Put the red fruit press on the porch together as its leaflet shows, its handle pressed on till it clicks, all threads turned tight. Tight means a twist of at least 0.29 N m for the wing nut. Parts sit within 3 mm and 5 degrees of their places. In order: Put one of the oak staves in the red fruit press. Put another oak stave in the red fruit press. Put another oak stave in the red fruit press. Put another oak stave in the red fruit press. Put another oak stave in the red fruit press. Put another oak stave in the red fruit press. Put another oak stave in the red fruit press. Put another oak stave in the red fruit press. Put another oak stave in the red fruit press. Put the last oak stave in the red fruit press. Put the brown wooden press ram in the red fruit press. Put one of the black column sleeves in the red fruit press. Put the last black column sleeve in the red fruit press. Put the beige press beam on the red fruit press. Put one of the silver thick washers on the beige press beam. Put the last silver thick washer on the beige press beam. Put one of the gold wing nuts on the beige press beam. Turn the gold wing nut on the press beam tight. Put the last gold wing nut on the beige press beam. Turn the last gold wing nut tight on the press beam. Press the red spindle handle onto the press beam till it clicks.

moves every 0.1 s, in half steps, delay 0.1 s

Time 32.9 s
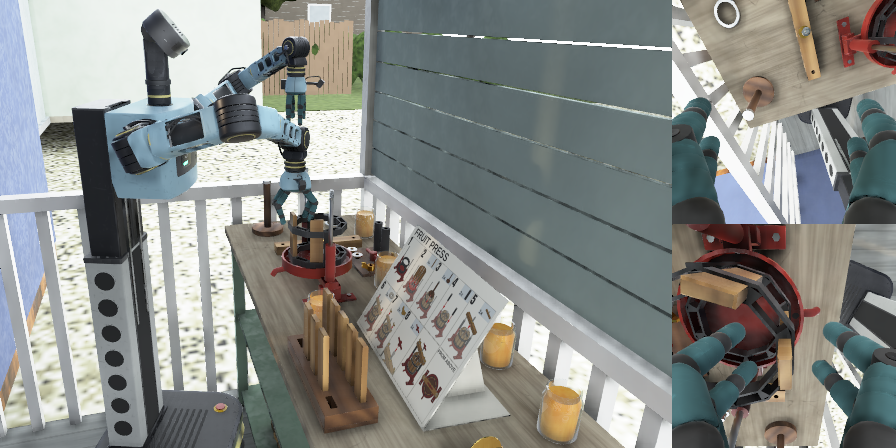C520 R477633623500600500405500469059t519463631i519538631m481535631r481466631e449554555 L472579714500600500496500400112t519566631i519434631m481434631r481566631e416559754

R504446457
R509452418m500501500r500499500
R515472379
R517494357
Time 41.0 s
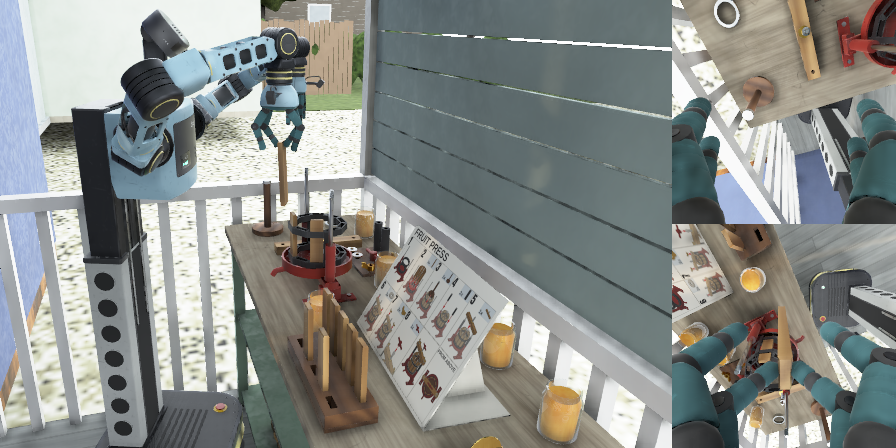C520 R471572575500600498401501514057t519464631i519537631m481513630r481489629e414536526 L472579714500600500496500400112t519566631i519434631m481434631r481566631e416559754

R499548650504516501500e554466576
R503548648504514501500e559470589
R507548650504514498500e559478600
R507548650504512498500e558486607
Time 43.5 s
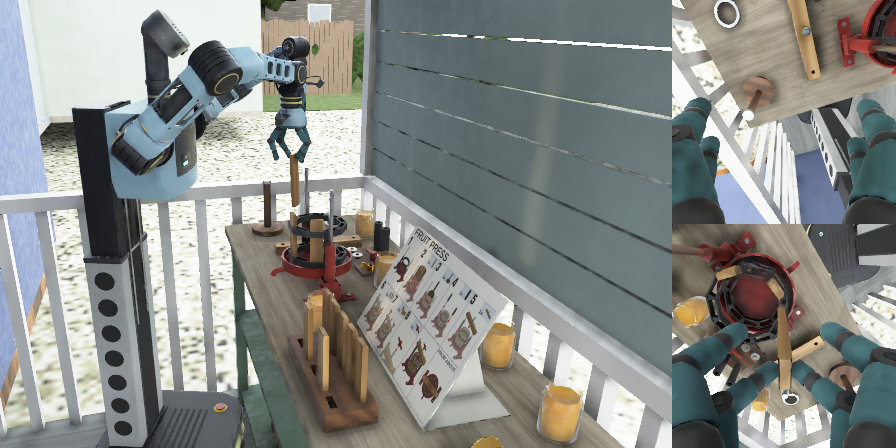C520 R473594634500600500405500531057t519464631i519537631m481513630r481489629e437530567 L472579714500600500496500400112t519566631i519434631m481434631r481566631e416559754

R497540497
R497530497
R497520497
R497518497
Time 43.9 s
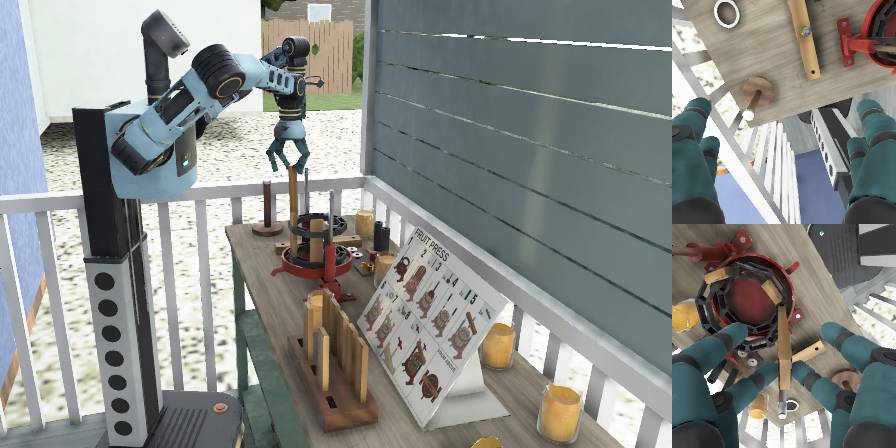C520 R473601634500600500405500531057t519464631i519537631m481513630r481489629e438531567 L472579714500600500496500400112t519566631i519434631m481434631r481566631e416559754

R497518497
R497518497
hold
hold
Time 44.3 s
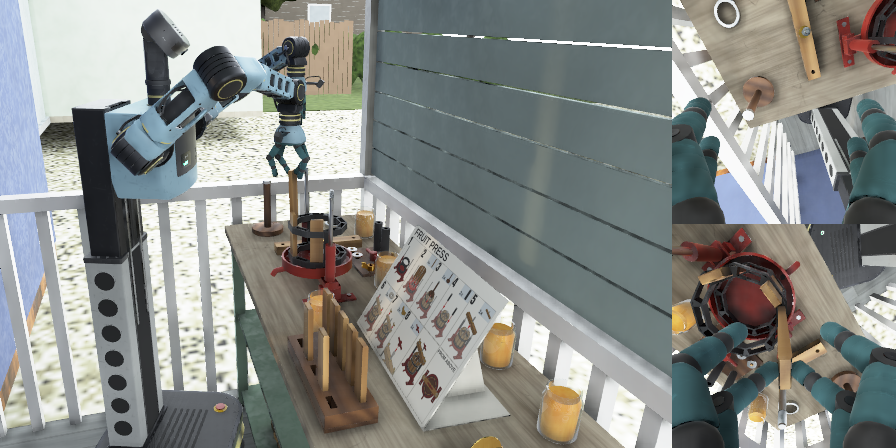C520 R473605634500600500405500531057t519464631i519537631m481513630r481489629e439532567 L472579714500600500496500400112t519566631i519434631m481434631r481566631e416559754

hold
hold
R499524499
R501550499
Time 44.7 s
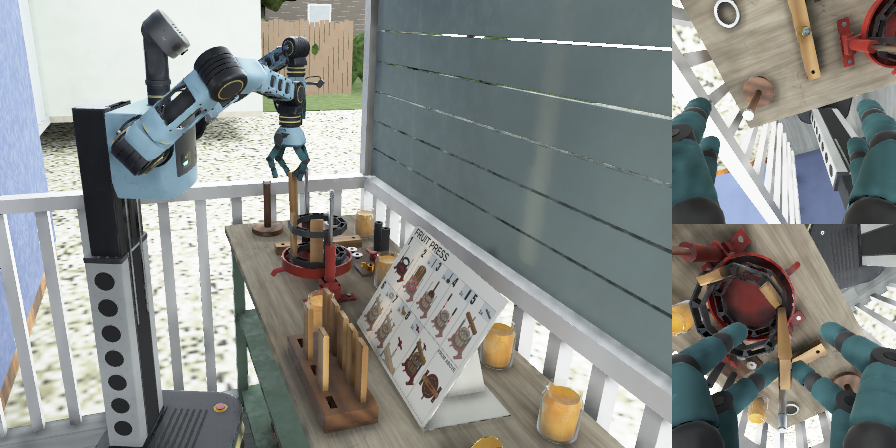C520 R473606634500600500405500531057t519464631i519537631m481513630r481489629e439532567 L472579714500600500496500400112t519566631i519434631m481434631r481566631e416559754

R503576497
R504586496e520526516
R503582494
R501568496
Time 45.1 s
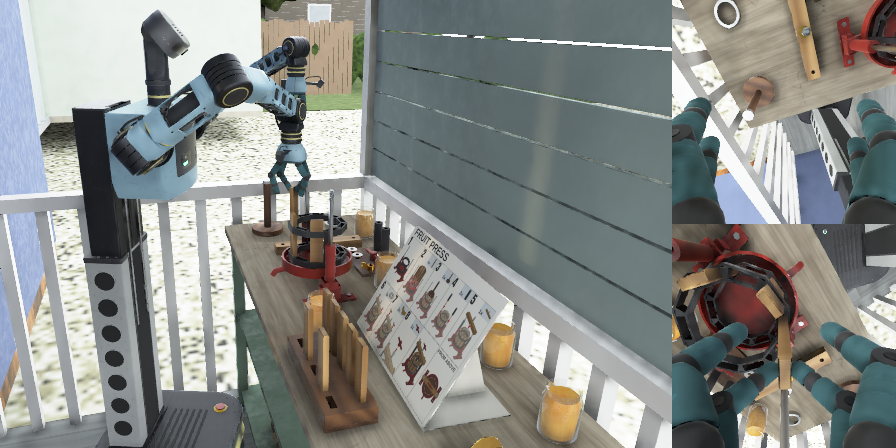C520 R474620634500600500405500531057t519464631i519537631m481513630r481489629e443537569 L472579714500600500496500400112t519566631i519434631m481434631r481566631e416559754

R497556497
R497550497
R497546497
R497540497
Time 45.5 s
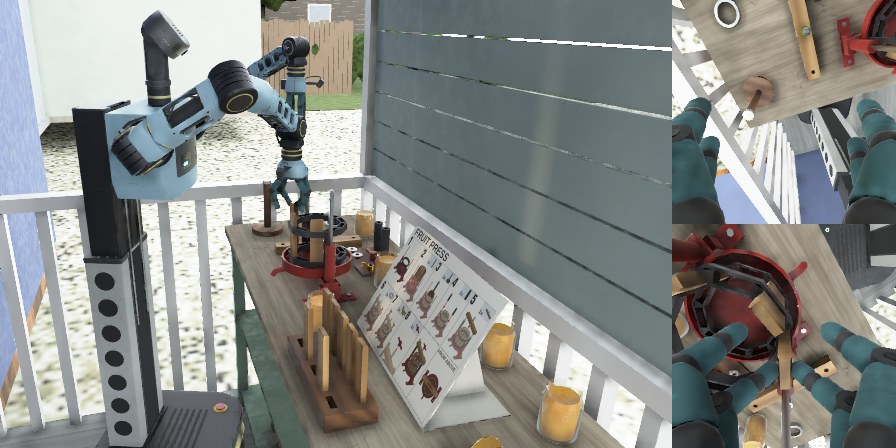C520 R474629634500600500405500531057t519464631i519537631m481513630r481489629e445539571 L472579714500600500496500400112t519566631i519434631m481434631r481566631e416559754

R497526497
hold
hold
hold
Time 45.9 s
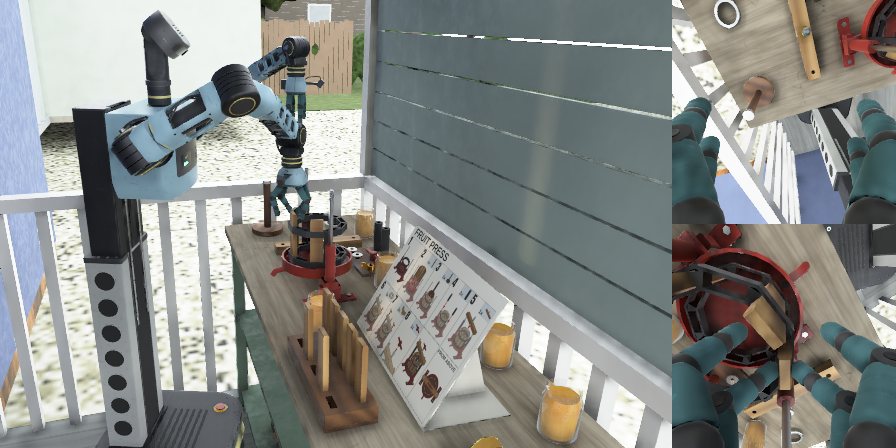C520 R474633634500600500405500531057t519464631i519537631m481513630r481489629e446542572 L472579714500600500496500400112t519566631i519434631m481434631r481566631e416559754

R499500499m500497499r500503499
Rm500501500r500501500
Rt500498500i500502500m500502500r500498500
Rt500495500i500505500m500504500r500496500
Rt500495500i500506500m500513501r500486501
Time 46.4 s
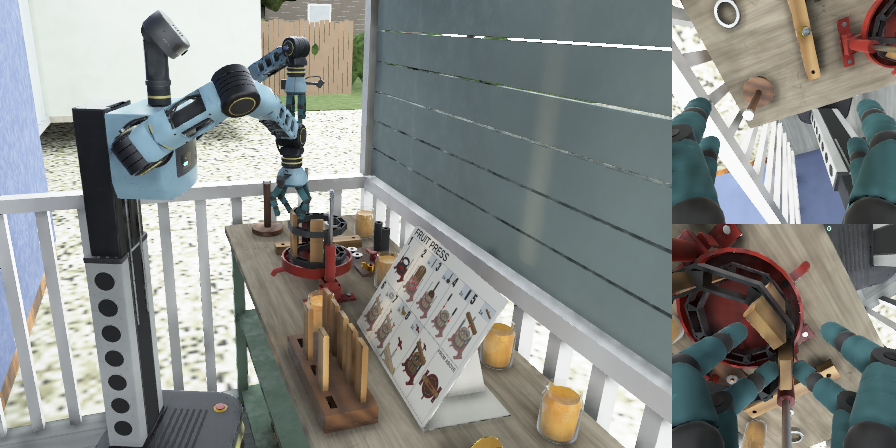C520 R474633634500600500405500531060t519462631i519538631m481515630r481487629e446542572 L472579714500600500496500400112t519566631i519434631m481434631r481566631e416559754

Rt500499500i500501500m500521501r500477501
Rt500504500i500496500r500480501
R497494497
R497476497t500503500m500506500
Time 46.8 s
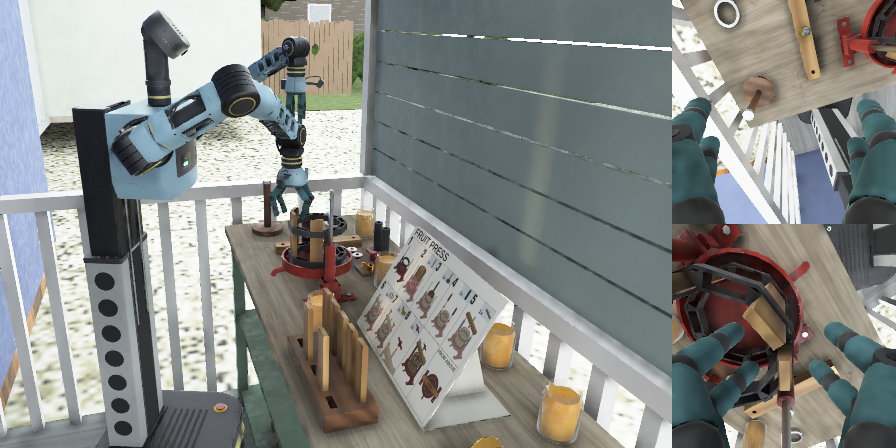C520 R474633634500600500405500531059t519463631i519538631m481534631r481466631e446542572 L472579714500600500496500400112t519566631i519434631m481434631r481566631e416559754

R498454493
R503444459500496500500
R509450421500490500500
R515472382500486500500
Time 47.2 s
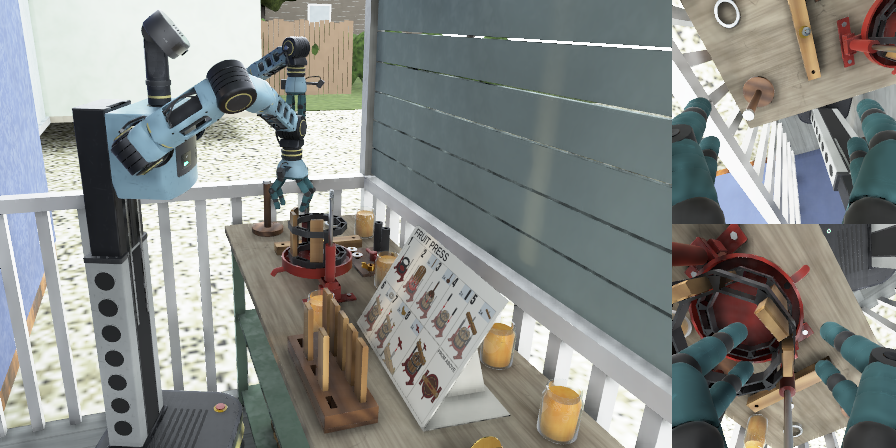C520 R475625628501600500404500529057t519463631i519537631m481536631r481464631e443538565 L472579715500600500496500400112t519566631i519434631m481434631r481566631e416559754

R517494359499482501500
R518508350499480501500
R518514347499478501500e467540381
R518514350499476501500e464562375
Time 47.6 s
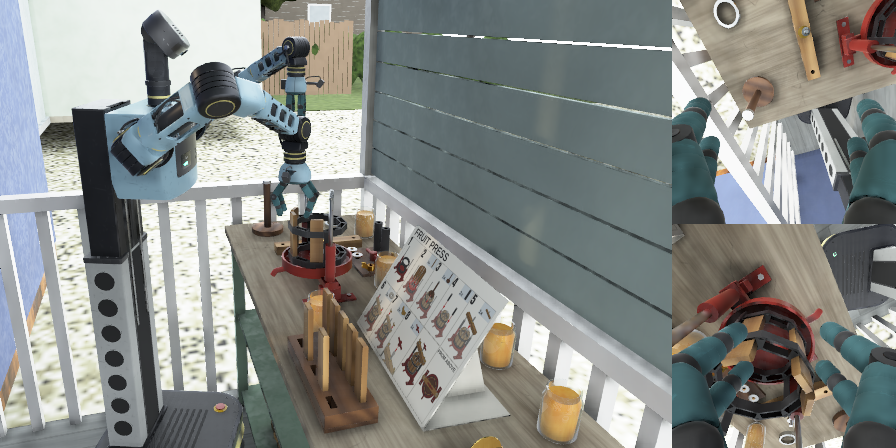C520 R478624607500600501402500519057t519463631i519536631m481536631r481464631e439539550 L472579714500600500496500400112t519566631i519434631m481434631r481566631e416559754

R518516347497474500500e458580378
R518516344497472500500e450580392
R518518344497474500500e444574408
R518516344497474500500
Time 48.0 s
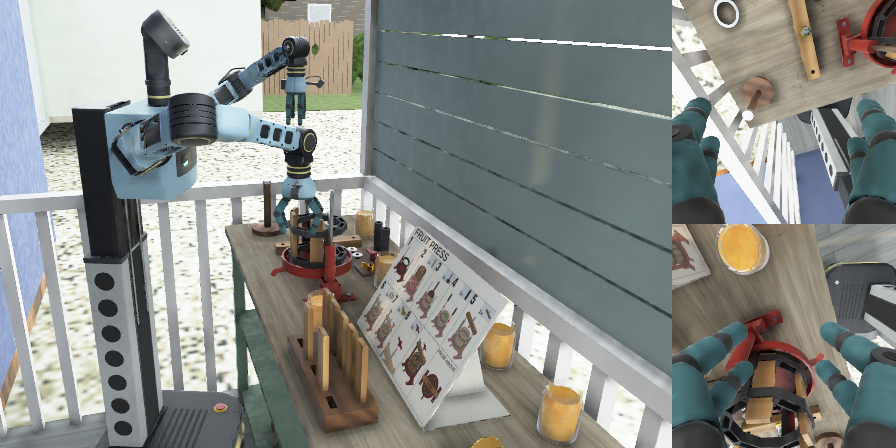C520 R482627581500600501400500503057t519463631i519536631m481536631r481464631e432551529 L472579714500600500496500400112t519566631i519434631m481434631r481566631e416559754

R518516347497474500500
R520516348497474500500e449550452
R518516347497474500500
R520516345497476500500
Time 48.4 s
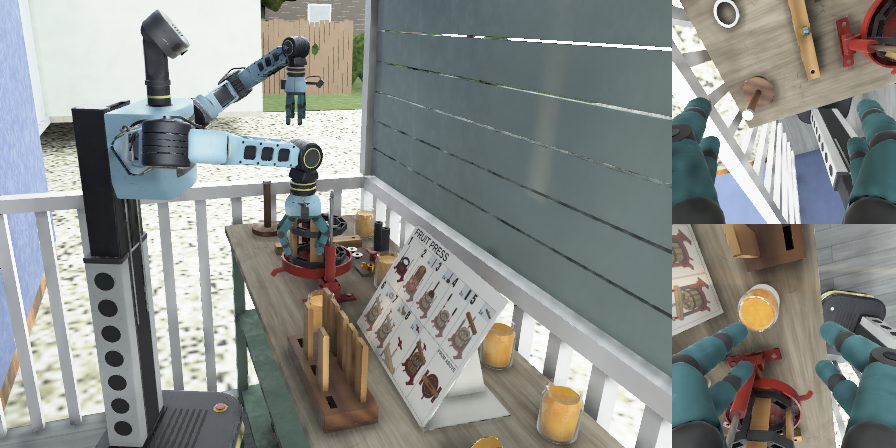C520 R487630551500600501401500486057t519463631i519536631m481536631r481464631e420563515 L472579714500600500496500400112t519566631i519434631m481434631r481566631e416559754

R518516347499478499500
R519514352499480499500
R517514362496482499500
R514510386496488499500
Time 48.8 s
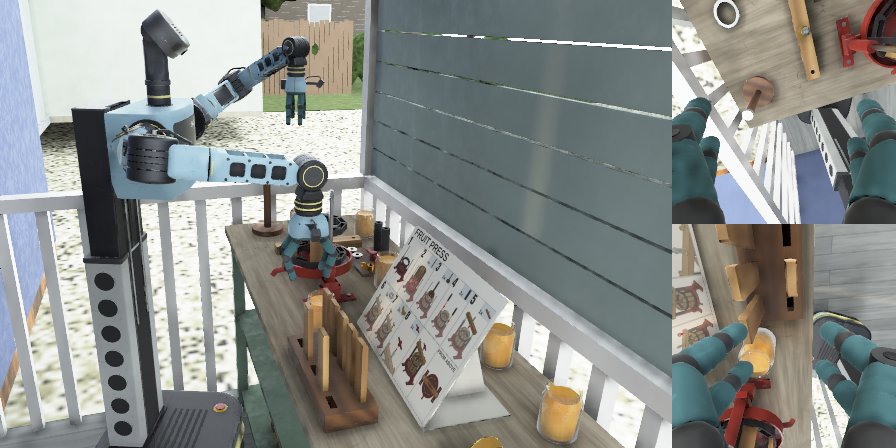C520 R490632525500600502404500473057t519463631i519536631m481536631r481464631e415567512 L472579714500600500496500400112t519566631i519434631m481434631r481566631e416559754

R509508415496492499500
R503504450
hold
hold
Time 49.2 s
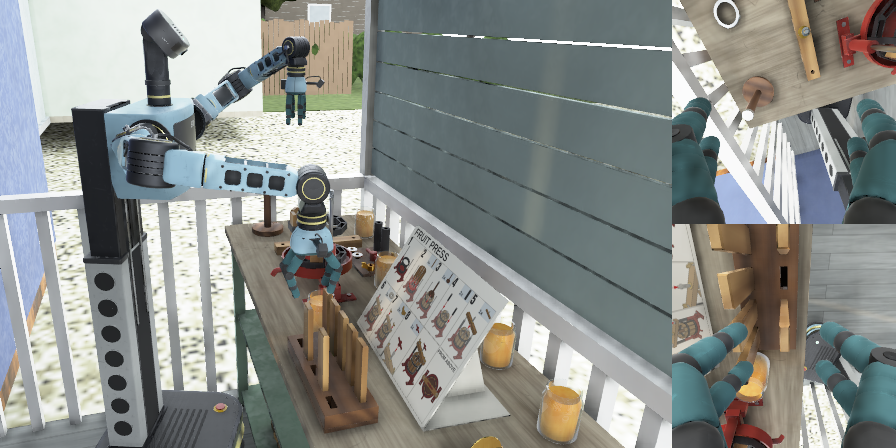C520 R492633514500600500405500470057t519463631i519536631m481536631r481464631e416568512 L472579714500600500496500400112t519566631i519434631m481434631r481566631e416559754

hold
R497500500500500500500
hold
hold
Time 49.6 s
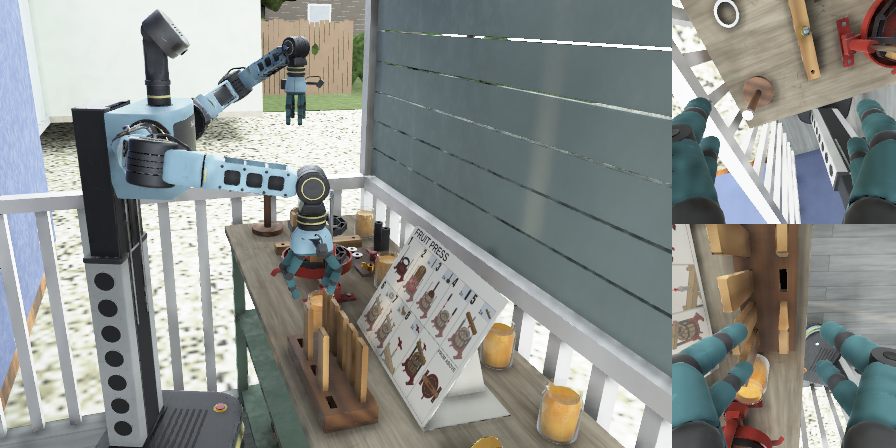C520 R492634514500600500405500470057t519463631i519536631m481536631r481464631e416569512 L472579714500600500496500400112t519566631i519434631m481434631r481566631e416559754

R499498501
hold
R499510501
R500530500e507502504
R499548499e511502505
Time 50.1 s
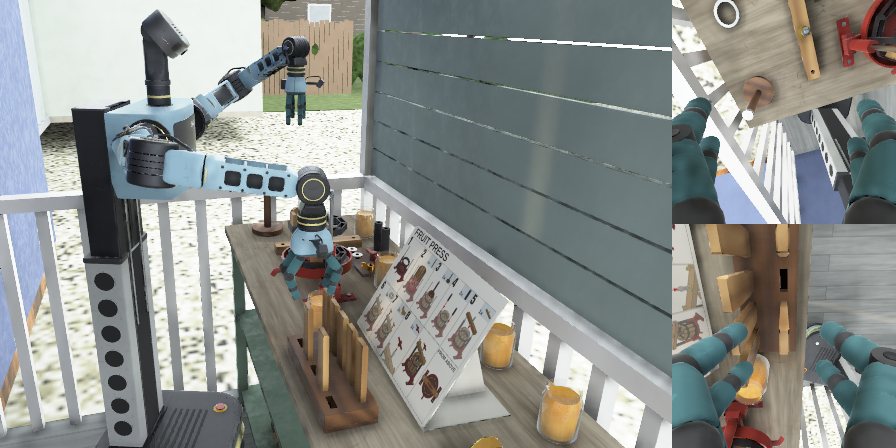C520 R492636514500600500405500470057t519463631i519536631m481536631r481464631e416569512 L472579714500600500496500400112t519566631i519434631m481434631r481566631e416559754

R497554500e510508504
R497552500e507522501
R497548500
R497536500
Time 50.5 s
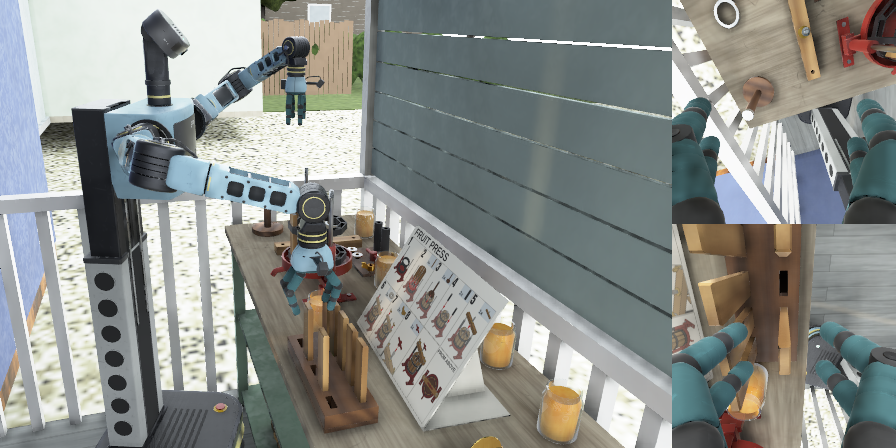C520 R492644514499600500405500470057t519463631i519536631m481536631r481464631e417570513 L472579714500600500496500400112t519566631i519434631m481434631r481566631e416559754

R499520501
R499506501
hold
hold
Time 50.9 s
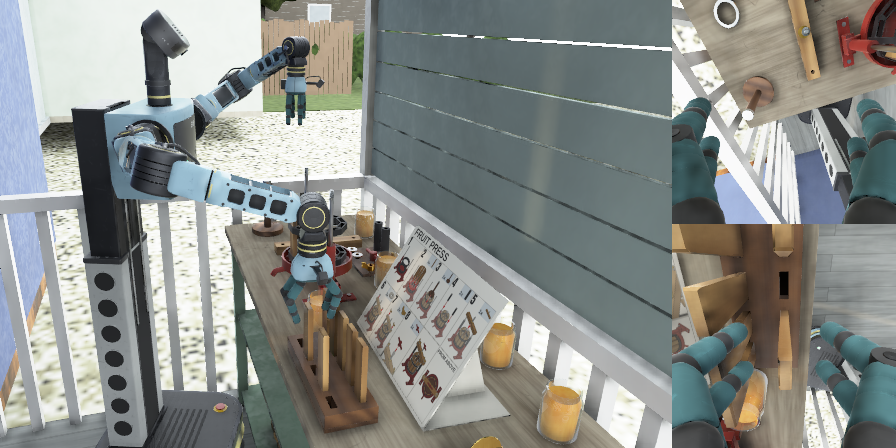C520 R492648514500600500405500470057t519463631i519536631m481536631r481464631e418572513 L472579714500600500496500400112t519566631i519434631m481434631r481566631e416559754

hold
hold
R497498503
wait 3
Rm500493500r500506501
Rm500496502r500504502
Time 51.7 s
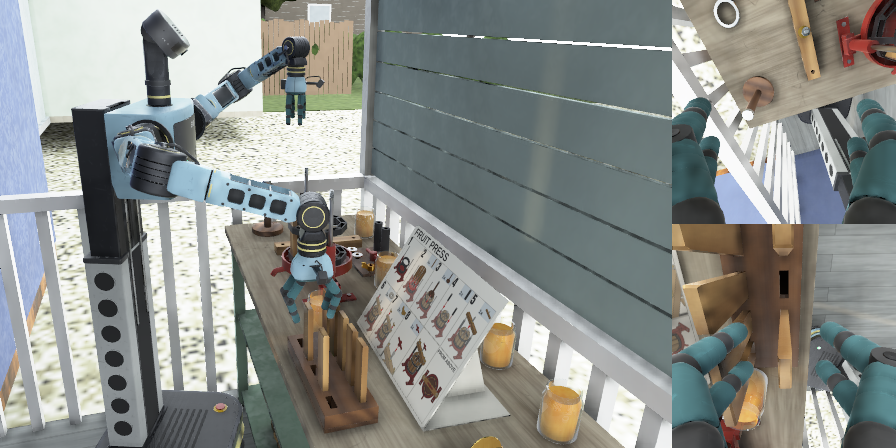C520 R492648514500600500405500470057t519463631i519536631m481536631r481464631e418572513 L472579714500600500496500400112t519566631i519434631m481434631r481566631e416559754

Rm500491499r500509500
Rm500490499r500509499
Rm500490499r500510499
Rm500492499r500509499
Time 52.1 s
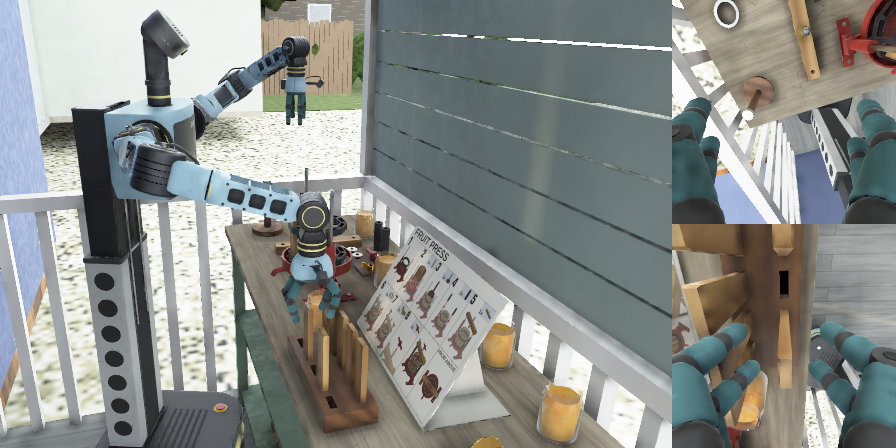C520 R492648514500600500405500470057t519463631i519536631m481528631r481472631e418572513 L472579714500600500496500400112t519566631i519434631m481434631r481566631e416559754

Rm500492499r500508499
Rm500492499r500508499
Rm500493499r500508499
Rm500493499r500507499
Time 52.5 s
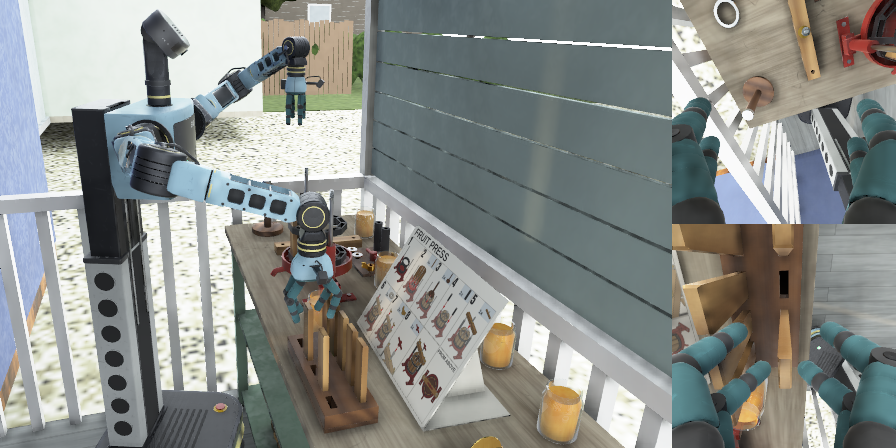C520 R492648514500600500405500470057t519463631i519536631m481517630r481483630e418572513 L472579714500600500496500400112t519566631i519434631m481434631r481566631e416559754

Rm500493498r500507498
Rm500493498r500507498
Rm500493498r500508498
R497494500m500492498
R497472500m500492497r500507497
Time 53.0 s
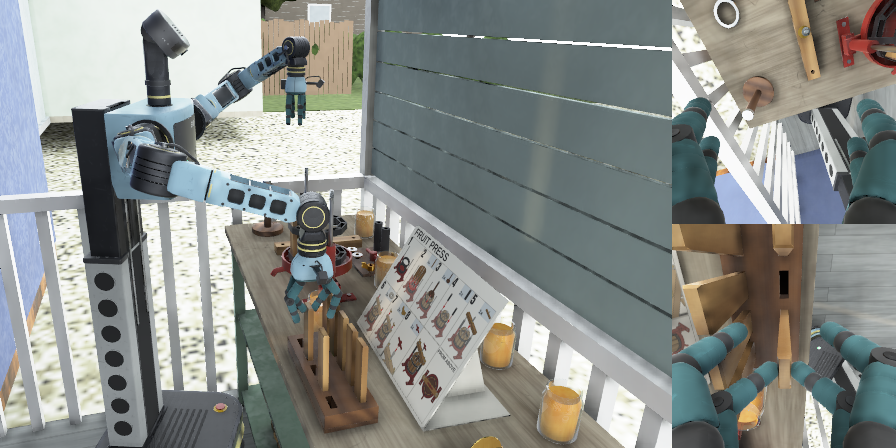C520 R492648514500600500405500470057t519463631i519536631m481513629r481488629e418572513 L472579714500600500496500400112t519566631i519434631m481434631r481566631e416559754

R497448503499498499500
R497420511499488499500
R495406526500474500500
R492408558500448500500
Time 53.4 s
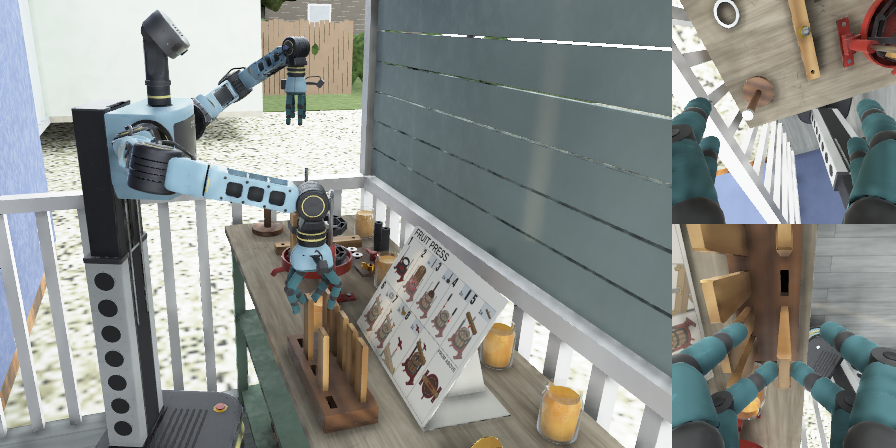C520 R492638515501600500406501466057t519463631i519536631m481512629r481488629e415570512 L472579714500600500496500400112t519566631i519434631m481434631r481566631e416559754

R487422589501424501500
R483438608500408503500
R485450609500404503500e513478510
R484460604500402503500e520476514
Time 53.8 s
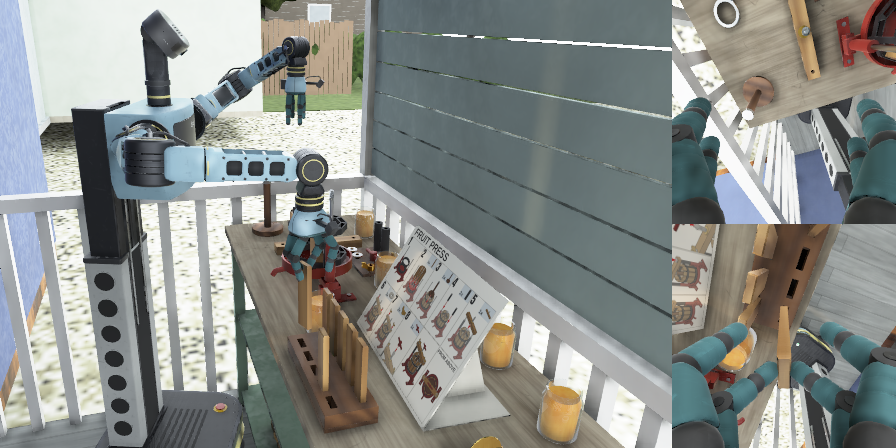C520 R490626527501600500425500434057t519463631i519536631m481512629r481488629e415568512 L472579714500600500496500400112t519566631i519434631m481434631r481566631e416559754

R486462597501402501500
R484466592501400501500
R485466588501400501500
R487468587501400501500
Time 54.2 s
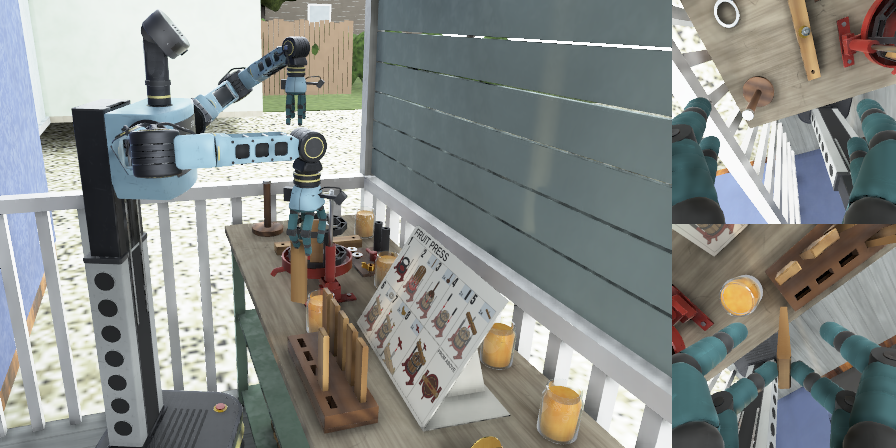C520 R488619546500600499482499402057t519463631i519536631m481512629r481488629e419563514 L472579714500600500496500400112t519566631i519434631m481434631r481566631e416559754

R487468584501402501500
R488468582501402501500e530478523
R487468581501402501500e530476526
R488468580501402501500e532478527
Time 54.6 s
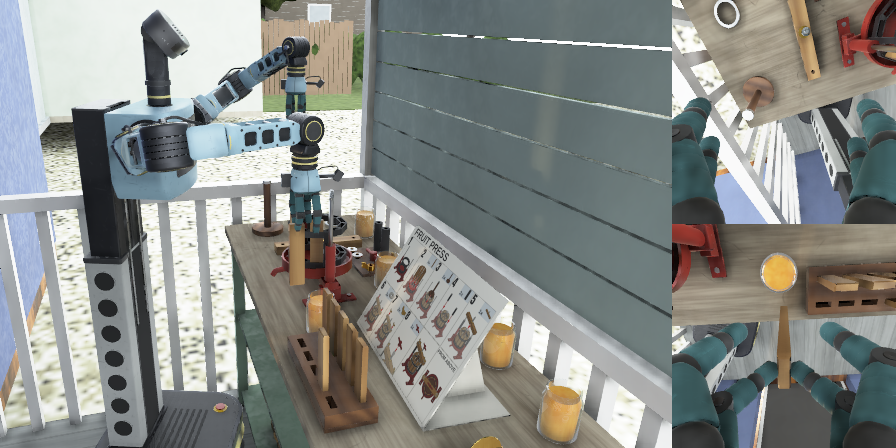C520 R486613561500600499541499409057t519463631i519536631m481512629r481488629e424560518 L472579714500600500496500400112t519566631i519434631m481434631r481566631e416559754

R488470580501402501500e533482529
R488470580501404501500e533482532
R487470581503404500500
R487468581503404500500
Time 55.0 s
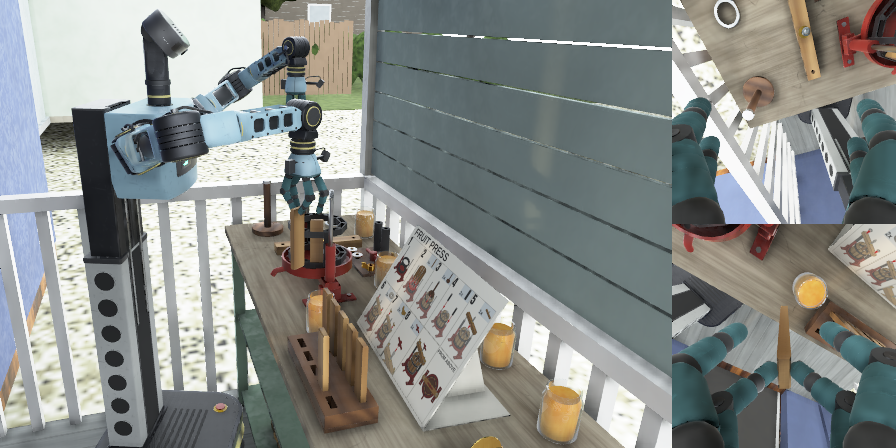C520 R484608575500600499585500447057t519463631i519536631m481512629r481488629e429557524 L472579714500600500496500400112t519566631i519434631m481434631r481566631e416559754

R487466584501402499500
R485466585500402500500
R485466588500402500500e541482553
R486464594501402501500e540478560
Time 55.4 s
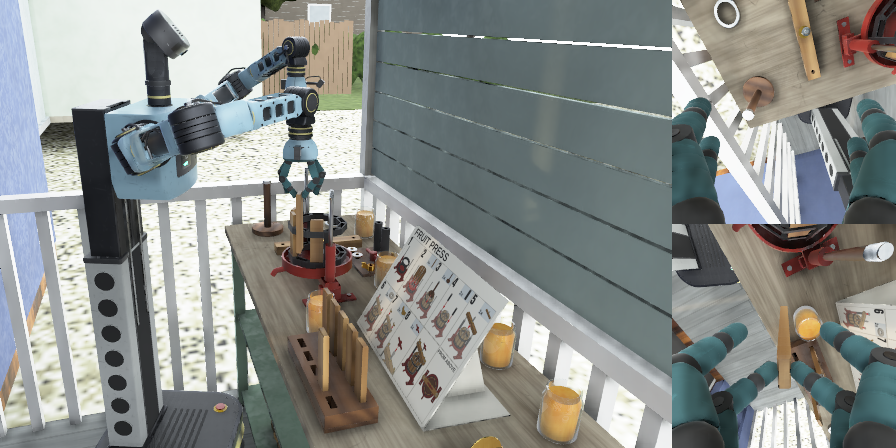C520 R482602590500600499600500505057t519463631i519536631m481512629r481488629e436554531 L472579714500600500496500400112t519566631i519434631m481434631r481566631e416559754

R486462599501404501500
R485458607501406501500
R483458608500412500500
R484462598501428499500
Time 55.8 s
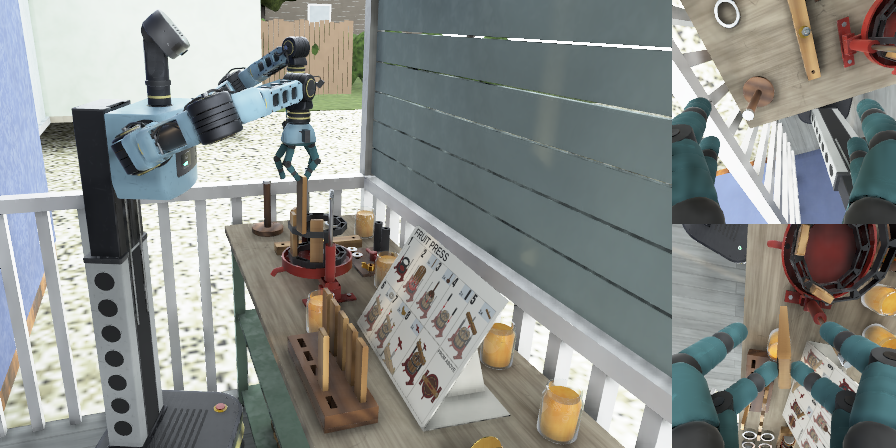C520 R480595608500600499581501559057t519463631i519536631m481512629r481488629e443550545 L472579714500600500496500400112t519566631i519434631m481434631r481566631e416559754

R487470578503448500500
R490482546503470500500
R493492519
hold
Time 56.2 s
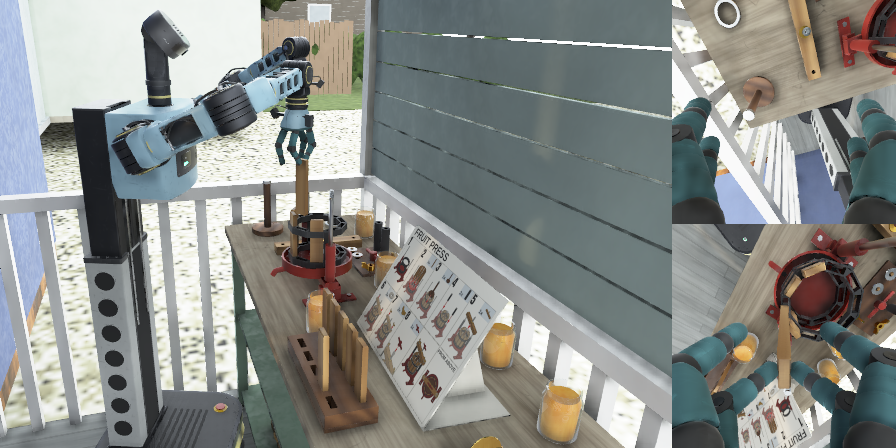C520 R478591621500600499560501580057t519463631i519536631m481512629r481488629e446549552 L472579715500600500496500400112t519566631i519434631m481434631r481566631e416559754

hold
hold
hold
hold
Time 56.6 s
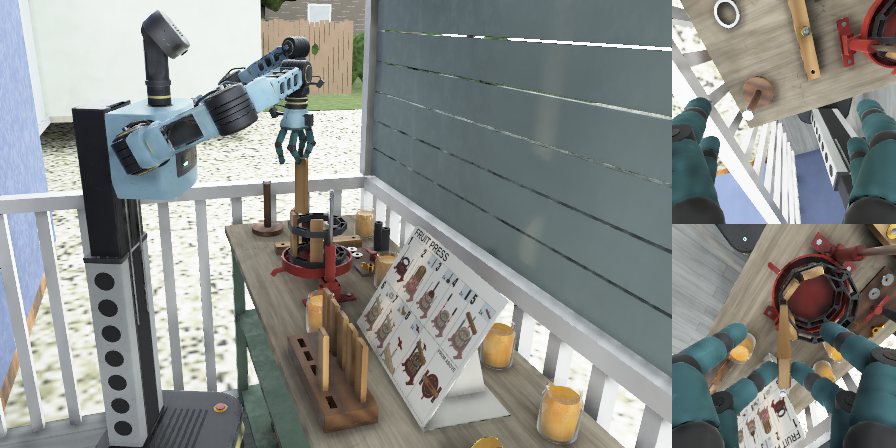C520 R478591622500600500559500581057t519463631i519536631m481512629r481488629e446549553 L472579714500600500496500400112t519566631i519434631m481434631r481566631e416559754

R498498496
hold
hold
hold
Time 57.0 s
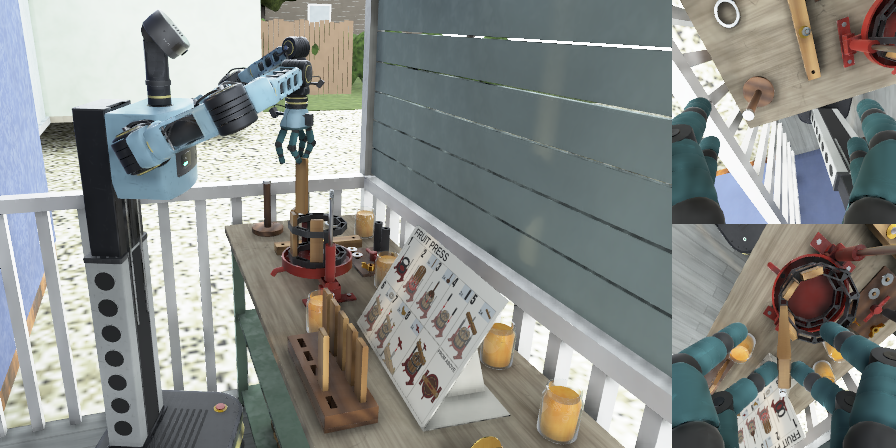C520 R478591621500600500559500581057t519463631i519536631m481512629r481488629e446549553 L472579714500600500496500400112t519566631i519434631m481434631r481566631e416559754

R497500497
hold
hold
R497516497
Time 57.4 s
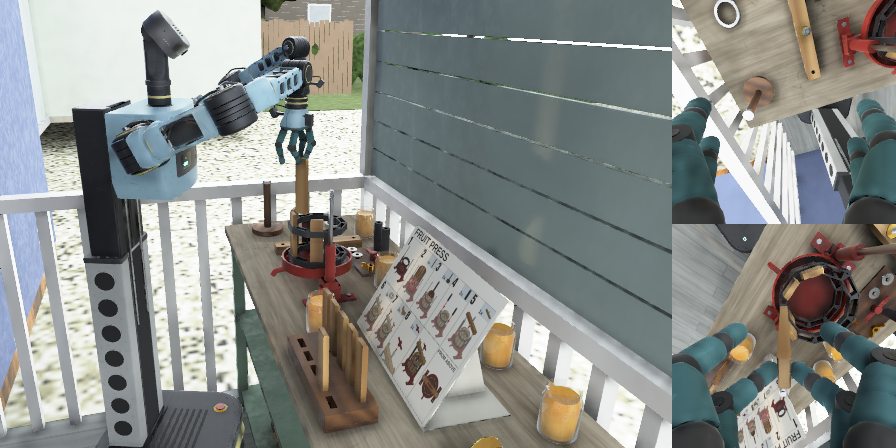C520 R478591621500600500559500581057t519463631i519536631m481512629r481488629e446549553 L472579714500600500496500400112t519566631i519434631m481434631r481566631e416559754

R497534497e501508493
R498546496500502500500
R498546496
R497536497
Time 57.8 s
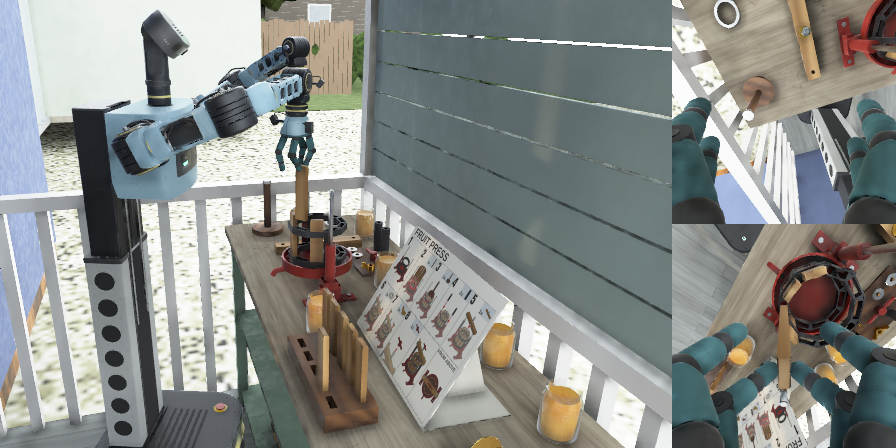C520 R478598621500600500560500580057t519463631i519536631m481512629r481488629e447551552 L472579714500600500496500400112t519566631i519434631m481434631r481566631e416559754

R497528497
R497520497
R497518497
R497518497
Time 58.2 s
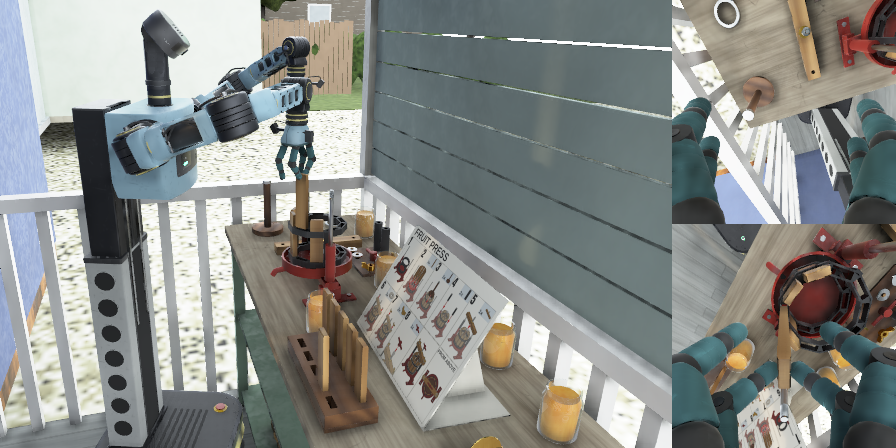C520 R478602621500600500560500580057t519463631i519536631m481512629r481488629e448553551 L472579714500600500496500400112t519566631i519434631m481434631r481566631e416559754

R497518497
R497512497
hold
hold
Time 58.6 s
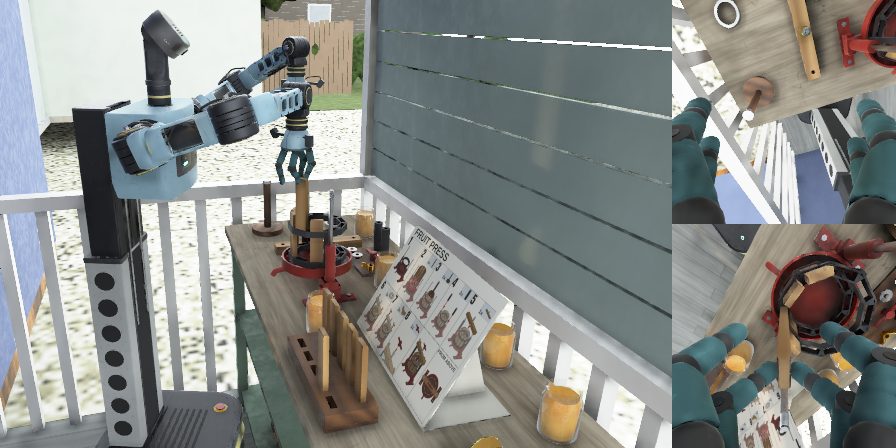C520 R478605621500600500560500580057t519463631i519536631m481512629r481488629e448554551 L472579714500600500496500400112t519566631i519434631m481434631r481566631e416559754

hold
R497524497
R496550499
R496576499
R497586500
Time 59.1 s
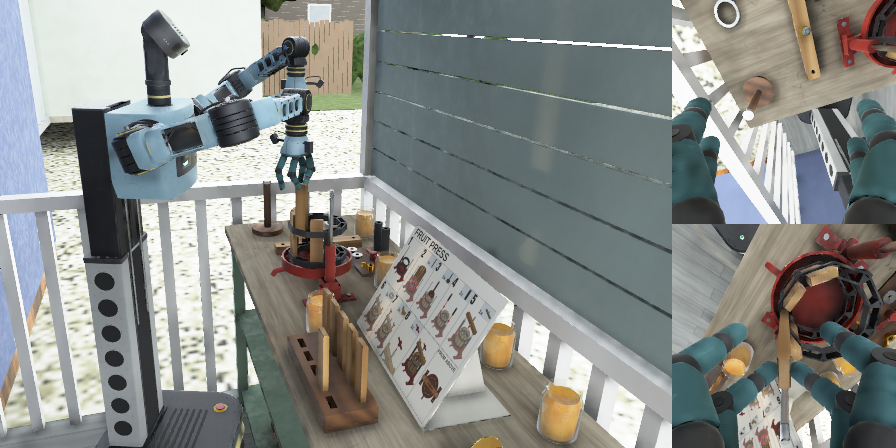C520 R478612621500600500560500580057t519463631i519536631m481512629r481488629e449557550 L472579714500600500496500400112t519566631i519434631m481434631r481566631e416559754

R499580499e508530500
R497568497e507524501
R497556497
R497550497
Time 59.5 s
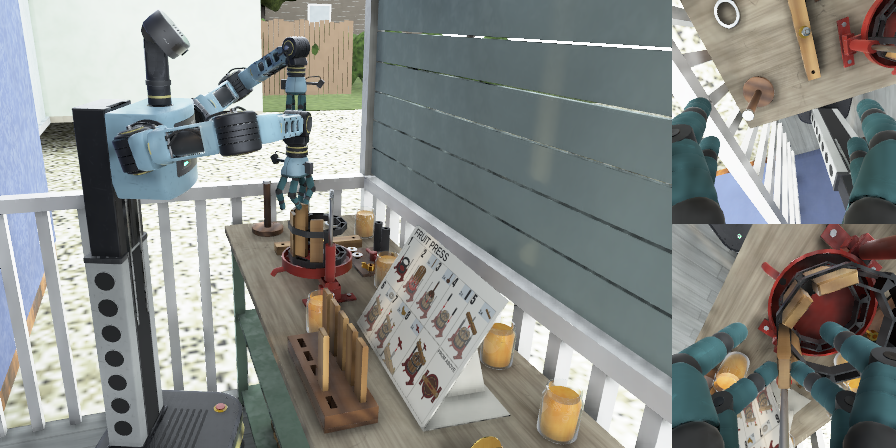C520 R478625621500600500560501580057t519463631i519536631m481512629r481488629e450562550 L472579714500600500496500400112t519566631i519434631m481434631r481566631e416559754

R496546499
R497540497
R497526497
hold
